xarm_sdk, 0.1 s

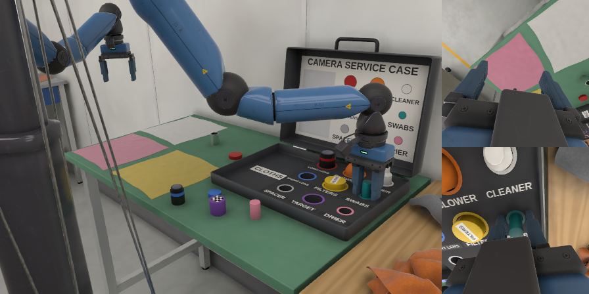R 70 -722 40, 0 0 -100, -69 -72 0, 36. L 623 38 231, 0 0 -100, 0 -100 0, 94. Base. Camera -799 -476 498, 93 10 -36, 9 -99 -6
right.set_servo_cartesian([69.9, -721.6, 40.2, 179.9, -0.1, -43.6])
right.set_gripper_position(327)
left.set_servo_cartesian([622.8, 37.7, 230.9, -180.0, 0.0, -0.1])
left.set_gripper_position(850)
base.move(0.0, 0.0, 0.0)

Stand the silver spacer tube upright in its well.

right.set_servo_cartesian([70.1, -721.6, 60.0, 180.0, -0.1, -43.6])
left.set_servo_cartesian([622.9, 37.7, 230.9, -180.0, 0.0, -0.1])
base.move(-0.1, 0.1, 0.0)
